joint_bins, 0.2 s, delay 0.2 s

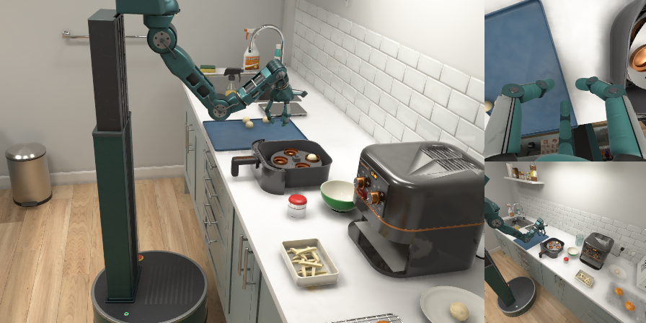R joints -4 33 100 31 -104 143, 548 84 132, 0 -1 -100, -55 -83 0, 39, tips 0 -28 152, 24 14 152, -24 14 152. Torso joints 754. Base. Camera 255 -1823 878, 7 90 -44, 100 -5 5

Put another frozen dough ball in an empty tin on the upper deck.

104 122 137 115 133 143 68 128 128 128 128 128 128 128 128 128 128 128 128 128
